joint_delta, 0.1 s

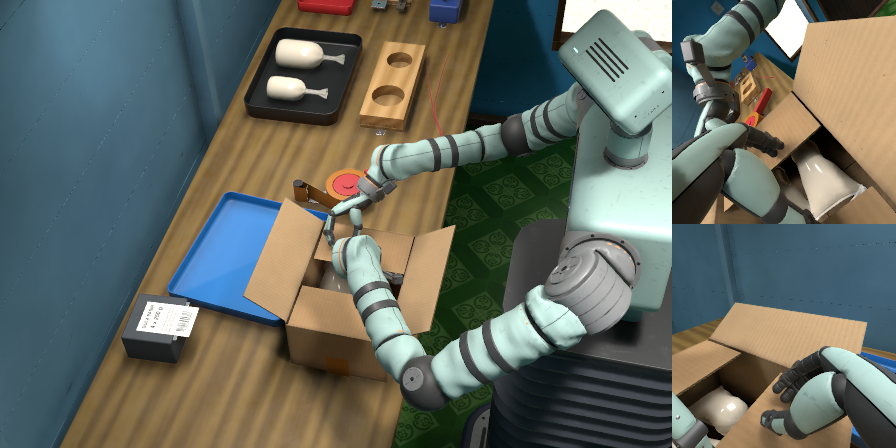R joints 29 29 -30 87 76 -51 42, 512 -69 153, -12 70 -71, 99 17 0, 20, tips 13 23 105, 18 56 106, 4 55 106. L joints 45 27 -50 90 89 -76 -10, 432 4 150, 0 1 -100, -10 100 1, 81, tips 13 9 104, 18 -89 104, 3 -89 105. Torso joints 338. Base. Camera 126 1134 1585, 21 -64 -73, -96 -26 -5

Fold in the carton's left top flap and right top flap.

R527504498514459469569501t500500499i500500500m500503501 L498500502499500503496500t501497501 B500500500
